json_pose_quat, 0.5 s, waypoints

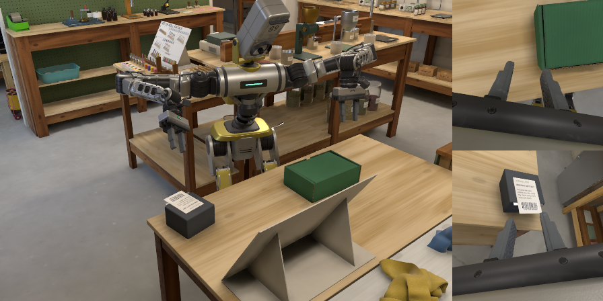R 436 -374 198, 81 -2 -58, 40 -70 59, 36. L 403 291 215, 26 0 -97, 0 -100 0, 40. Base. Camera 1725 -525 842, -86 22 -46, 25 97 -1
{"right": {"position": [0.436, -0.374, 0.198], "rotation": [0.187, 0.822, 0.338, 0.418], "gripper": 0.036}, "left": {"position": [0.403, 0.291, 0.215], "rotation": [0.001, 0.991, 0.001, 0.131], "gripper": 0.040}, "base": [0.000, 0.000, 0.000]}

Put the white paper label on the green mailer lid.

{"right": {"position": [0.455, -0.436, 0.186], "rotation": [0.302, 0.531, 0.543, 0.576]}}
